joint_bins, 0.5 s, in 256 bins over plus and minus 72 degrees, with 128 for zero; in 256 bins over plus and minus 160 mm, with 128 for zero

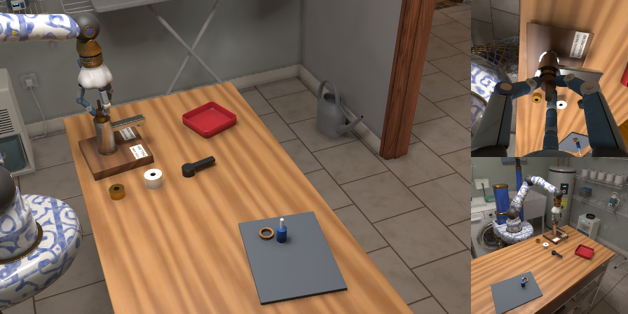R joints 78 -35 95 103 35 77 26, 366 264 1007, -1 -1 -100, 95 -30 -1, 18, tips 0 -21 146, 18 6 145, -6 9 143. Torso joints 473. Base. Camera 238 -1134 1847, 28 75 -60, 93 -38 -3

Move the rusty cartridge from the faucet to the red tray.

129 108 110 127 146 144 212 6 128 129 127 127 126 126 130 127 127 128 128 128 128
